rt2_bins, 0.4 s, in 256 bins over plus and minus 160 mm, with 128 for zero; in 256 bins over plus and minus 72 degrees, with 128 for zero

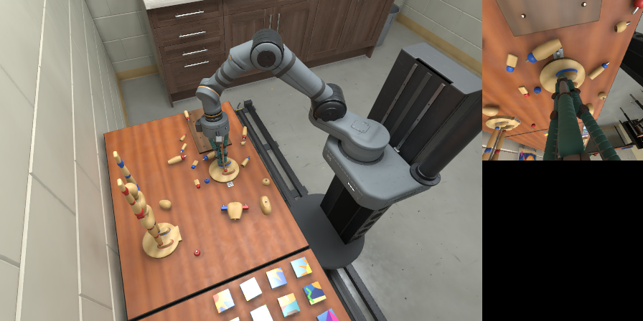R 491 -242 50, -1 21 -98, -84 -54 -11, 13. Base. Camera 668 411 920, -23 -56 -79, -93 37 0

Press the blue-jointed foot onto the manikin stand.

0 128 128 126 128 128 128 253 128 128 128
